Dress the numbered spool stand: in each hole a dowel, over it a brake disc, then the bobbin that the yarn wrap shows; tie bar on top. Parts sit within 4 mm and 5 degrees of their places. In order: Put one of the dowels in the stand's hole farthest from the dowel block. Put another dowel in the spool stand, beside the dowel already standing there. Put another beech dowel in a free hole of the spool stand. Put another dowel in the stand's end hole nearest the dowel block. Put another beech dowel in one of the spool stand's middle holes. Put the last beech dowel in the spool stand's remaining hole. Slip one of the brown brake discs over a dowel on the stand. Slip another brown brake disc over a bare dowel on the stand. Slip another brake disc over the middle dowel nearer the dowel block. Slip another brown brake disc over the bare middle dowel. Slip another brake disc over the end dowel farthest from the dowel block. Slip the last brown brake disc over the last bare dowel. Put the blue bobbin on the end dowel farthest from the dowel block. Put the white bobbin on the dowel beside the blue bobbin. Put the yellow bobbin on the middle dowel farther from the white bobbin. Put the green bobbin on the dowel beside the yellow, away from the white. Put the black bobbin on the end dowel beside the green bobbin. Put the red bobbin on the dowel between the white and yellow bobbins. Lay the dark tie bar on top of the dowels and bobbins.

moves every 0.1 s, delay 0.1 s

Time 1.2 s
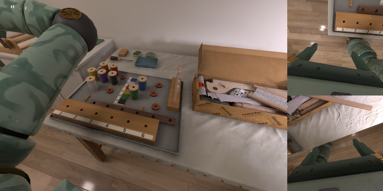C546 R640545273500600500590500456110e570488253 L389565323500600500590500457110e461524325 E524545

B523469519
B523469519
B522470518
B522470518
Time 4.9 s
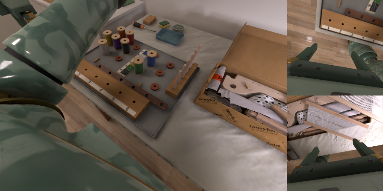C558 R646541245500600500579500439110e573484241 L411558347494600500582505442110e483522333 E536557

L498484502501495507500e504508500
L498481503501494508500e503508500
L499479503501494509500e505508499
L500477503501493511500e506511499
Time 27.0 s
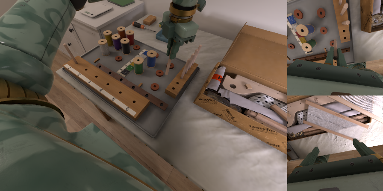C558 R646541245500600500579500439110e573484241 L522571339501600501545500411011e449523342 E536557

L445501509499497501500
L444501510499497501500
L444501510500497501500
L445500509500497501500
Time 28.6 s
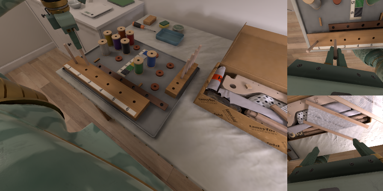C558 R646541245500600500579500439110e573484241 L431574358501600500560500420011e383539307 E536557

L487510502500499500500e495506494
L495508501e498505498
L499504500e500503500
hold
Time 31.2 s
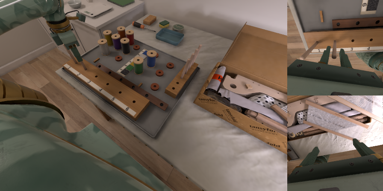C558 R646540245500600500579500439110e573484241 L427588358500600500561500421030e380541303 E536557

hold
L500494500
L500487500
L500476500
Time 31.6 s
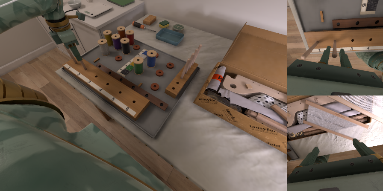C558 R646540245500600500579500439110e573484241 L427585358500600500561500421030e381541304 E536557

L501467500
L508467499
L517472498500501500500
L530481497500502500500
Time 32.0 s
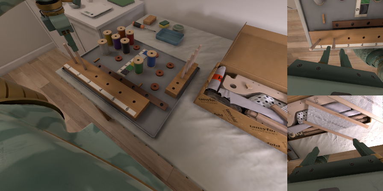C558 R646540245500600500579500439110e573484241 L431572358501600500560500420030e383538307 E536557

L540491495500502500500
L548497494500503500500
L551499494500503500500
L552500494500503500500e527491529
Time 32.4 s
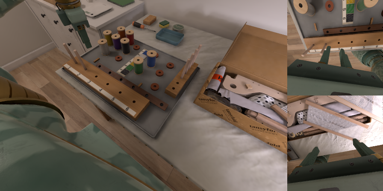C558 R646540245500600500579500439110e573484241 L451570355500600500557500418030e392535318 E536557

L552501494500503500500e530490529
L552500493501503499500e533488527
L551500494501502499500
L552500494500503499500
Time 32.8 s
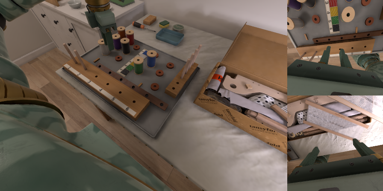C558 R646540245500600500579500439110e573484241 L473570352500600500554500416030e406530330 E536557

L552500494500503500500
L552500494500503500500
L552500494500503499500
L552500494501503499500
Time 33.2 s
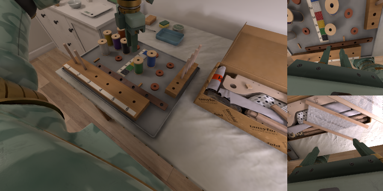C558 R646540245500600500579500439110e573484241 L496570349499600500550500413030e426526339 E536557

L552500495501503499500
L552500495
L552500494500502499500
L552500494500503499500
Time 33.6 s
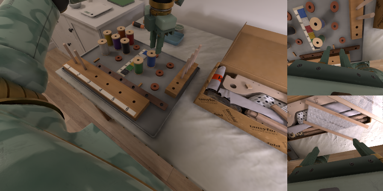C558 R646540245500600500579500439110e573484241 L519571346499600500547500412030e448524342 E536557

L553500495501503499500
L550501496501503499500
L546502496501503499500
L537505496500502499500
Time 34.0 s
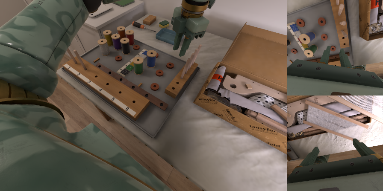C558 R646540245500600500579500439110e573484241 L541571343499600500543500410030e469524339 E536557

L527507497
L515507500501501499500
L505505501
hold
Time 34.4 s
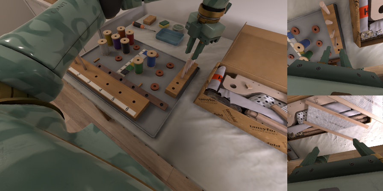C558 R646540245500600500579500439110e573484241 L548574343500600500541500409030e477526336 E536557

L500500500
hold
hold
hold
hold
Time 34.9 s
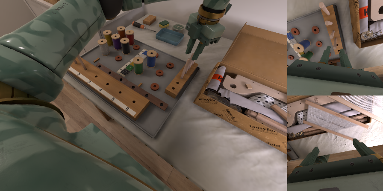C558 R646540245500600500579500439110e573484241 L549575343500600500541500409030e477527336 E536557

hold
L499503500
L498508500
L498515500
L499520500
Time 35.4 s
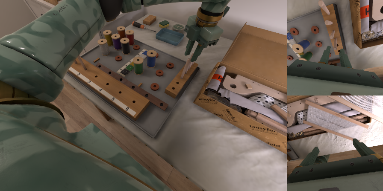C558 R646540245500600500579500439110e573484241 L548578343500600500541500409030e476529337 E536557

L499522499
L499521499
L500515499
L500509500
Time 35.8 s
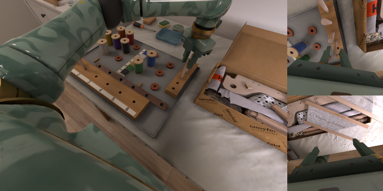C558 R646540245500600500579500439110e573484241 L548587343500600500541500409030e476534337 E536557

hold
hold
hold
L500499499500500500470
hold
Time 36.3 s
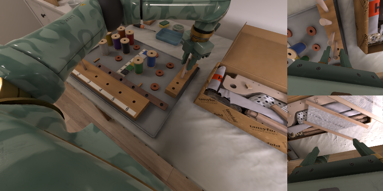C558 R646540245500600500579500439110e573484241 L548588343500600500541500409030e476535338 E536557

hold
hold
L499496500
L499491500
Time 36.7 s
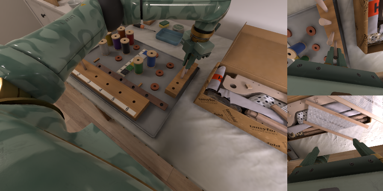C558 R646540245500600500579500439110e573484241 L548588343500600500541500409011e476534337 E536557

L499481500
L499470500
L494465498500499500500
L486470495
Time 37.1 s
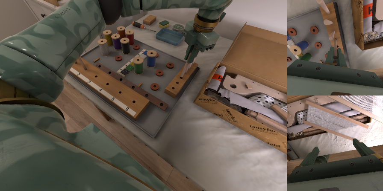C558 R646540245500600500579500439110e573484241 L547577343500600500542500409011e475528337 E536557

L474479492500498500500
L462489489500496500500
L453496486499495500500e455496508
L449500484499496501500e451500506
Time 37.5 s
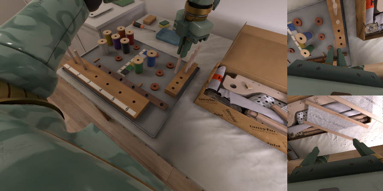C558 R646540245500600500579500439110e573484241 L533571339501600501546500411011e460523341 E536557

L447501483499496501500
L447501483499495501500
L447501483499495501500
L447501483499495501500
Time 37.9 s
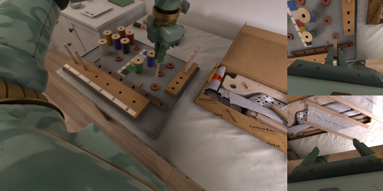C558 R646541245500600500579500439110e573484241 L510572332501600501552500415011e438523341 E536557

L448501484499495501500
L448501484499496501500
L450502484499496501500
L454503485499496501500
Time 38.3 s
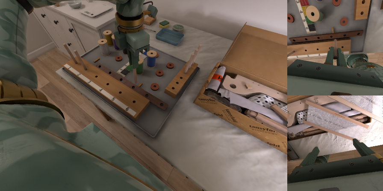C558 R646541245500600500579500439110e573484241 L488572326501600500557500418011e416525335 E536557

L462506487500496500500
L473509491500497500500
L484510495
L493509498
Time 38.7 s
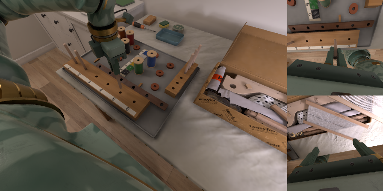C558 R646541245500600500579500439110e573484241 L476576322501600500561500421011e404530328 E536557

L498506499
hold
hold
hold
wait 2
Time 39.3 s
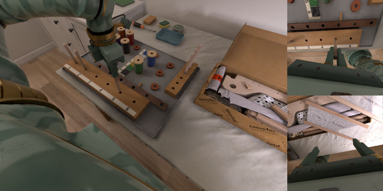C558 R646541245500600500579500439110e573484241 L475577322500600500561500421011e403530328 E536557

L500503498
L500506497
L500509498
L500510499
L500509499
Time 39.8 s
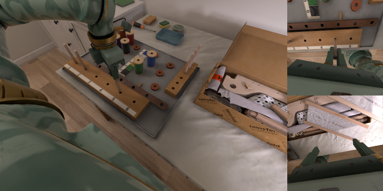C558 R646541245500600500579500439110e573484241 L475581321500600500561500421011e403531328 E536557

L500507499
hold
L500501499
hold
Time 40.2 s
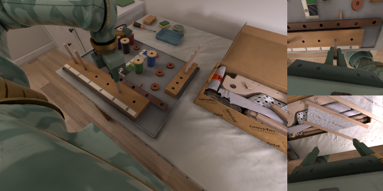C558 R646541245500600500579500439110e573484241 L475583321500600500561500421011e403532328 E536557

hold
L499502499499500500500
L499505499
L500508499
L500510499
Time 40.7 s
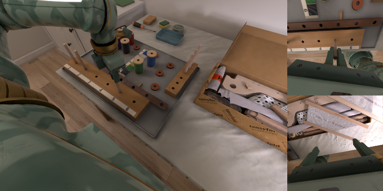C558 R646541245500600500579500439110e573484241 L475585321500600500561500421011e403533328 E536557

L500508499
L499505499500500500519
L499502499
hold
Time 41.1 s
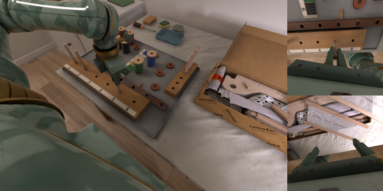C558 R646541245500600500579500439110e573484241 L475588321500600500561500421029e403534328 E536557

L500500500
L500499500
L500493500
L500486500
